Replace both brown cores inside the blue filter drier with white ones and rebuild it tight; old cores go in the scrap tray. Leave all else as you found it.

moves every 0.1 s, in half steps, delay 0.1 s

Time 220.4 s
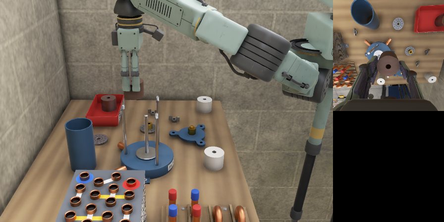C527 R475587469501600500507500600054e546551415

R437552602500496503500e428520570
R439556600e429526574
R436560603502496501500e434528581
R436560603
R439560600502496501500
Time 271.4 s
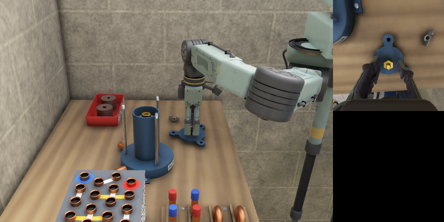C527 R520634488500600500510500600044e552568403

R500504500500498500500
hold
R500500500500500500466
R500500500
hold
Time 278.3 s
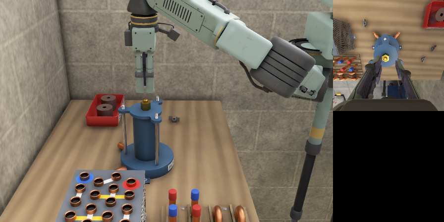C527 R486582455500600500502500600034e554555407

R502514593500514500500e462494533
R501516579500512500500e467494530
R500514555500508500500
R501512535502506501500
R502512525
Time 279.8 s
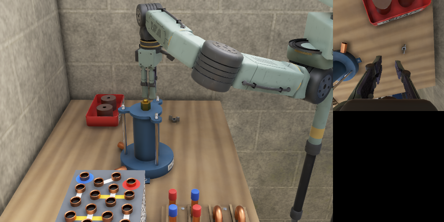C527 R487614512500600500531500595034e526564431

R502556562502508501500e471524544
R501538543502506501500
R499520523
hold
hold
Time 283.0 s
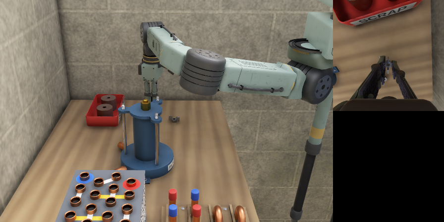C527 R488626521499600500523500597015e522568437

R510416398500422497500e565444432
R510416398498420499500e570446436
R509416400498420499500e573446444
R509418400498420499500e567466449
R510418398498420499500e561482450
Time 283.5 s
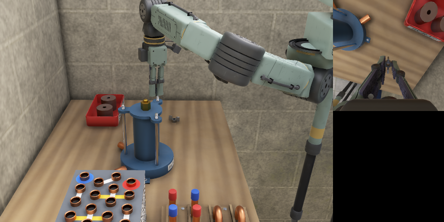C527 R490605497500600500458500591015e538555421

R509428403500424500500e559480458
R506446416498434499500e558472468
R506464431498446499500e551474477
R505482454498464499500e533484486
R503492469500476500500e523490491
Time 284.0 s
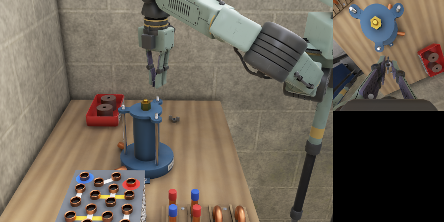C527 R493588474500600500413500549015e553549411

R501498474500480500500
R502502470500476500500
R502510470500476500500
R502518476500480500500
R502516486
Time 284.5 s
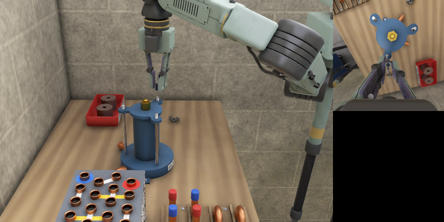C527 R493588466500600500404500529015e559548408

R501508493500496500500
hold
hold
hold
R500504503
R499508504
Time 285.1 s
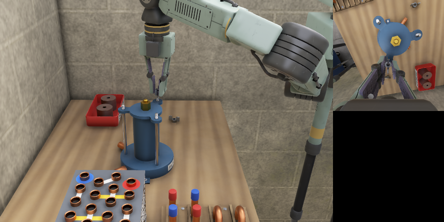C527 R493590464500600500403500524015e560548407

R499510502
R499510502
R500510500
R500512500
R500514500
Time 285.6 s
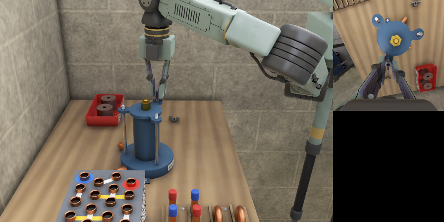C527 R493592465500600500403500524015e560549407

R500512500
R500506500
hold
hold
R500502500500550500500e490516497
R500502500500600500500
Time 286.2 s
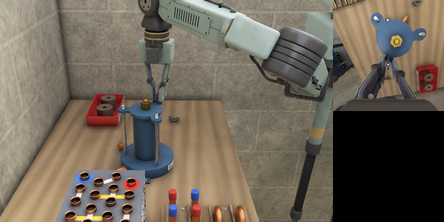C527 R493594465500600500403500524015e560550406

R500502500500626500500e474550491
R499502502500626500500
R499502502500628500500e488522498
R499502502500630500510e497504500
R500502500500628500506e503496500
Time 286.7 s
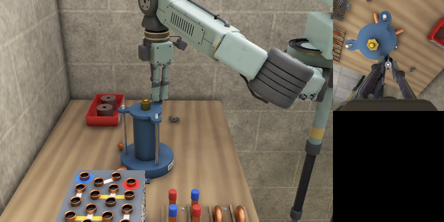C527 R493594465500600500467500594015e555560404

R498502499500624500500e498506499
R498502499500622500500e501502498
R497502500500622500500e503496500
R500502500500622500500e501500498
R502500501500624500500e501500498
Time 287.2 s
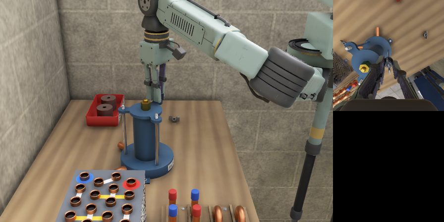C527 R493595465500600500568500573021e555559404

R502500501500620500500e498506499
R502500501500622500500e503496500
R502500501501622498500e498504499
R501498498500620500500e503496500
R501498498500622500500e500502500
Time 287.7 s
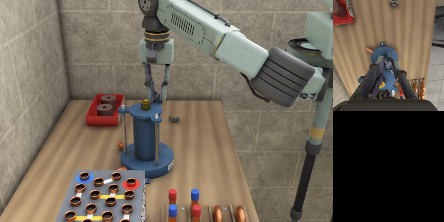C527 R493595465500600500597500474022e555560404

R501498498500604500524e507490501
R501498498500526500500e513474503
R501500498500436500500e523454507
R501500498500384500500
R500500500500374500500e513474506
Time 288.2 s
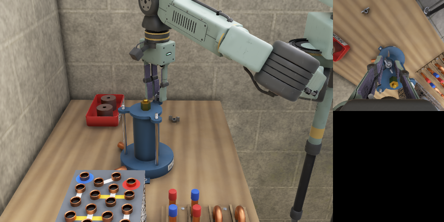C527 R493595464500600500577500436033e558555405

R500500500500372500500e506490502
R499500502500374500500e502496501
R500500500500374500500e500500500
R500500500500374500500e498502499
R500500500500372500500e498504499
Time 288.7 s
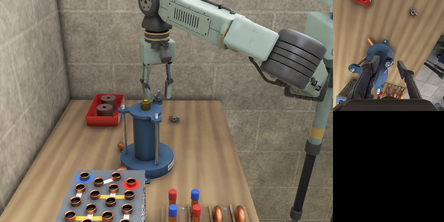C527 R493595465500600500591500541046e559551406

R500500500500374500500e498504499
R500500500500372500500
R500500500500374500475e502496501
R500500500500374500500e498506499
R500500500500372500500e498506499
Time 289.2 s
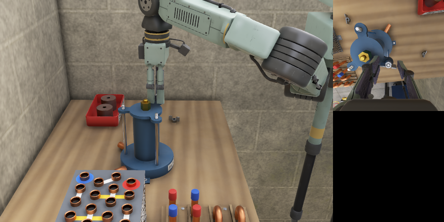C527 R493594465500600500503500600044e560550406

R500500500500374500500e498502499
R500498503500390500500e500498500
R499500504502474501500
R499500502500564500500e485532493
R500502500500616500500e484534491
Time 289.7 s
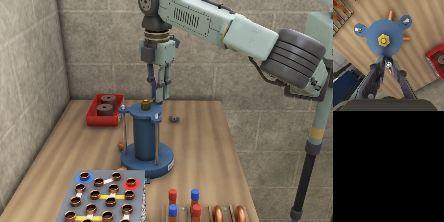C527 R493594465500600500426500567021e559552406

R500502500500628500500e481536494
R499500502500630500500e481538494
R499500502501630498500e488520498
R499500502501630498500e494508500
R502500501500628500500e503496500
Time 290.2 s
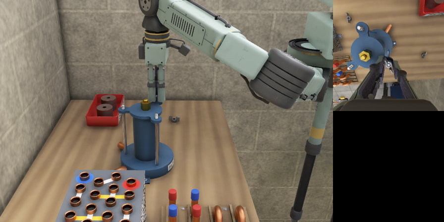C527 R493595464500600500522500598021e555560404

R500500503500628500500e500502500
R502500501500626500500e504492501
R502500501500628500500e500500500
R502500501500628500500e503496500
R502500501500628500500e496508499
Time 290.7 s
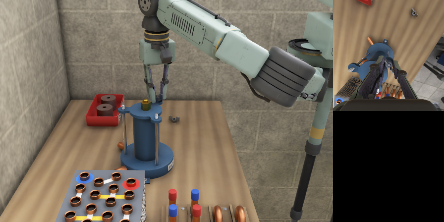C527 R493595464500600500597500522021e555559404

R500500500500626500500e500500500
R500500500500626500500e500500500
R501500498500616500500e503498500
R501500498500578500500
hold
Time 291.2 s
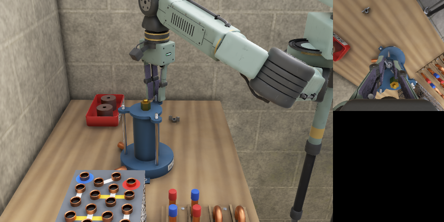C527 R493595465500600500564500423021e555560404

R501500498498506499500
hold
hold
R500500497500450500525e514476502
R500500497500400500500
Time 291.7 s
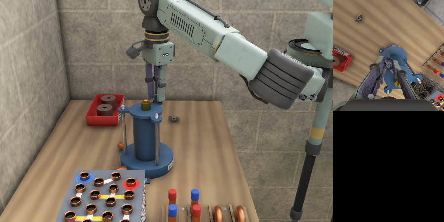C527 R493595465500600500552500415021e555560404

R500498500500376500500e528448508
R499500502500372500500e518464507
R500500500500372500500e512476505
R500500500500374500500e500500500
R500500500500372500500e500504497
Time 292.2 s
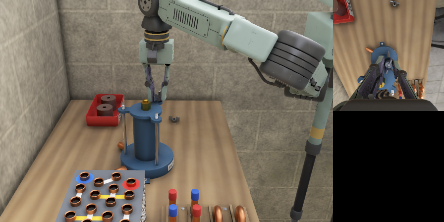C527 R493595465500600500600500498023e559551406

R500500500500374500500e501502498
R500500500500374500500e501502498
R500500500500372500500
R500500500500372500500e500500500
R500500500500376500475e500500500
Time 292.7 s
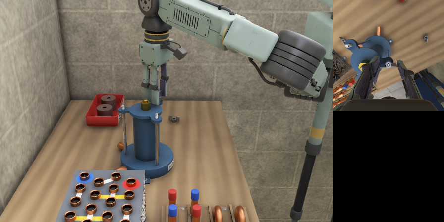C527 R493595465500600500545500589046e560551406

R500500500500376500500e496508499
R500500500500374500500e502496501
R500500500500372500500e498502499
R500500500500388500500e497502500
R500500500500472500500
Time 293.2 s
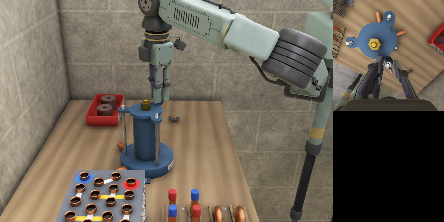C527 R493595464500600500440500580023e560551406

R500500500500562500500
R500500500500616500500
R500502500500626500500e483534496
R499502502500626500500e490514499
R500500503500626500500e502494501
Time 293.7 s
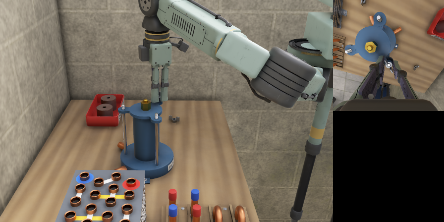C527 R493595464500600500479500598021e556560404

R500500503500626500500e496508499
R500500503500628500500e494510500
R500500503500628500500e500500500
R502500501500628500500e503496500
R502500501500626500500e503494500
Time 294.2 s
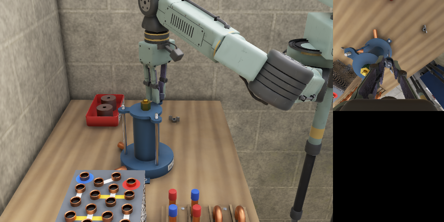C527 R493595464500600500578500562021e555560404

R502500501500626500500e503496500
R500500500500626500500e500500500
R500500500500628500500e502496501
R500500500500628500500e497506500
R503500500500612500524e504492501
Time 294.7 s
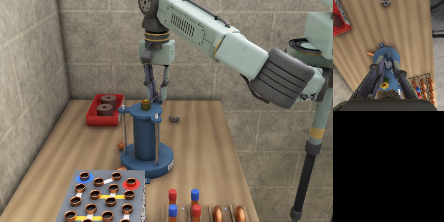C527 R493595465500600500590500457021e555560404

R501500498500526500500e515470504
R501500498498436499500e525450508
R501500498500384500500
R500500500500376500500e512478505
R500500500500374500500e504492501
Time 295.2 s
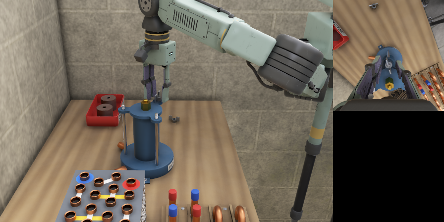C527 R493595465500600500589500455041e559553405

R500500500500374500500e502496501
R500500500500372500500e500500500
R500500500500374500500e500500500
R500500500500374500500e498502499
R500500500500374500500e498502499
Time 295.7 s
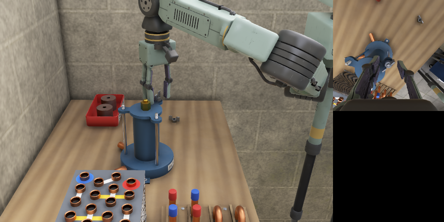C527 R493595465500600500580500561045e559551406

R500500500500372500500e500500500
R500500500500374500475e498504499
R500500500500374500500e500502500
R500500500500376500500e502496501
R500500500500372500500e503498500
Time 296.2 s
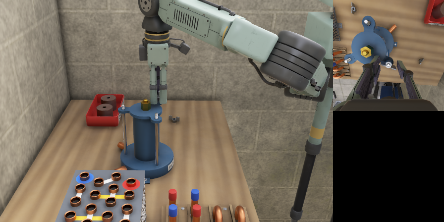C527 R493595465500600500481500598040e559552405

R500500500500388500500e502496501
R500500503500472500500
R500500503500562500500
R500500500500616500500e481538492
R499500502502630501500e482538493
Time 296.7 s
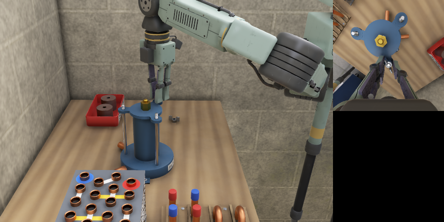C527 R494595464500600500438501578021e558554405

R499500502500630500500e483534496
R499500502501628498500e490516499
R500500503501626498500e494506500
R500500503500628500500e502496501
R500500503500628500500e500502500
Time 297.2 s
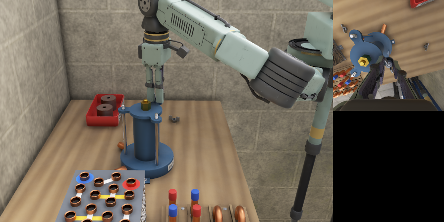C527 R493595464500600500543500590021e555560404

R502500501500626500500e504492501
R502500501500628500500e498504499
R502500501500630500500e501500498
R502500501501628498500e496508499
R501500498500628500500e504498498
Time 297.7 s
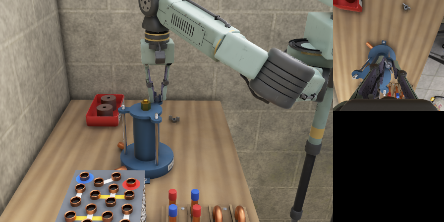C527 R493595465500600500600500500021e555560404

R501500498500628500500e503498500
R501500498500618500500e503496500
R501500498500578500500
R501500498500534500500
hold
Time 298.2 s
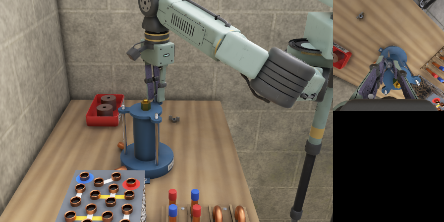C527 R493595465500600500555500416021e555560404

hold
R498500499500448500525e512474505
R498500499500400500500
R500500500500374500500e526448509
R500500500500374500500e518466507
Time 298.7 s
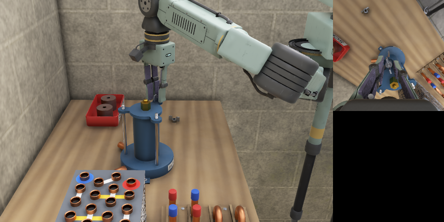C527 R493595464500600500577500437026e557556404

R500500500500374500500e509482505
R500500500500374500500e500500500
R500500500500374500500e498502499
R500500500500374500500e500498500
R500500500500374500500e500500500
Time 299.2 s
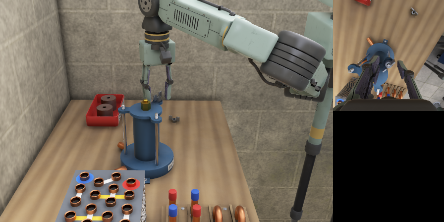C527 R493595464500600500591500542046e559552405

R500500500500374500500e500502500
R500500500500372500500e498504499
R500500500500374500475e503496500
R500500500500374500500e500500500
R500500500500372500500e500502500
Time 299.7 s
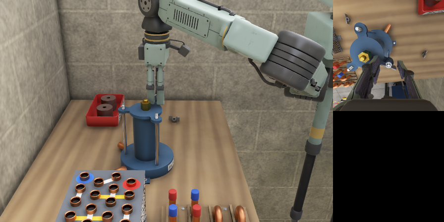C527 R493595464500600500503500600044e559551406

R500500500500372500500e498504499
R500500500500390500500e498502499
R502500501500474500500
R500500500500564500500
R500500500500616500500
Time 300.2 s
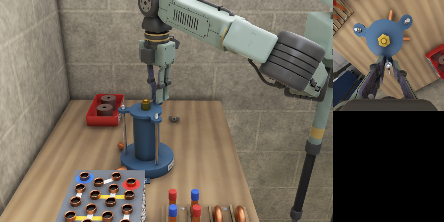C527 R494595465500600500426500567021e559553405

R500502500500626500500e485530496
R499502502500628500500e493512499
R499500502500626500500e502494501
R499500502500628500500e498506499
R500500503500626500500e496510499
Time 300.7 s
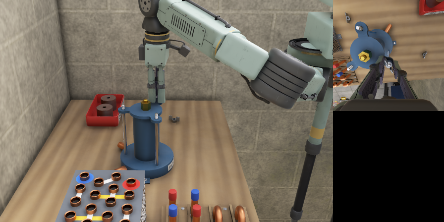C527 R493595464500600500523500597021e555560404

R500500503501628498500e500500500
R502500501501626498500e502494501
R500500500500628500500e503496500
R502500501500628500500e503496500
R502500501500628500500e500502500
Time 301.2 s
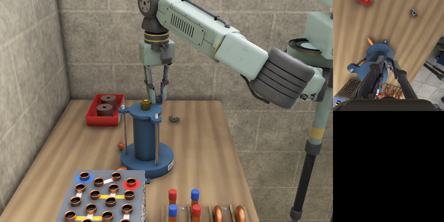C527 R493595464500600500597500522021e555560404

R502500501500630500500e500502500
R500500500500626500500e497510497
R501500498500612500525e506490500
R501500498500528500500e517466504
R501500498500436500500e526452506
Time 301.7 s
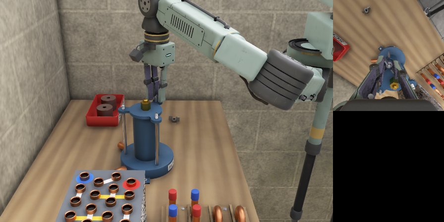C527 R493595465500600500565500424021e555560404

R500500500500384500500
R500500500500372500500e515474504
R500500500500372500500e506490502
R500500500500372500500e503498500
R500500500500372500500e497506497
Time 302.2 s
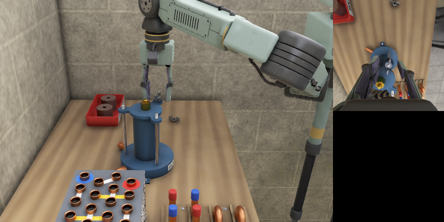C527 R493595465500600500600500497046e559552405

R500500500500374500500e501500498
R500500500500376500500e500498500
R500500500500374500500e500500500
R500500500500374500500e500500500
R500502500500372500473e498504499
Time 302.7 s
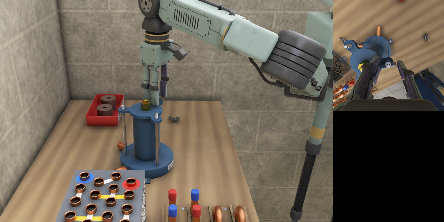C527 R493595465500600500546500589046e559552405

R500500500500374500500e500502500
R500500500500372500500e502498501
R500500500500374500500e500500500
R500500500500382500500
R500500503502422501500e504494501
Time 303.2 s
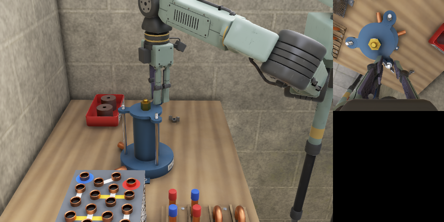C527 R493596464500600499440501580024e560551406

R500500503500468500500
R500500500
hold
hold
hold
